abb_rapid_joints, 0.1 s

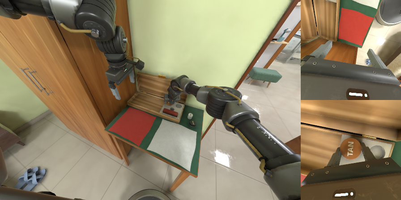R joints 84 -1 -100 41 -57 -12 125, 754 -71 55, 45 4 -89, 10 -99 1, 58. L joints 139 22 -118 110 -67 29 67, 505 174 346, 19 1 -98, -93 31 -17, 110. Torso joints 712. Base. Camera 133 11 616, 74 9 -66, 12 -99 0
T_ROB_R: MoveAbsJ [84.4,-0.7,-100.4,41.2,-57.4,-12.4,125.3], vmax, fine, tool0;
T_ROB_R: g_MoveTo 58.4;
T_ROB_L: MoveAbsJ [138.8,21.7,-117.6,110.1,-67.3,28.6,67.2], vmax, fine, tool0;
T_ROB_L: g_MoveTo 110.0;
Set_torso [712.0];
Set_base [0.0,0.0,0.0];

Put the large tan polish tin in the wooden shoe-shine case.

T_ROB_R: MoveAbsJ [84.2,-0.5,-100.2,41.4,-57.0,-12.2,125.2], vmax, fine, tool0;
T_ROB_R: g_MoveTo 71.4;
T_ROB_L: MoveAbsJ [138.7,21.6,-117.7,110.0,-67.3,28.7,67.1], vmax, fine, tool0;
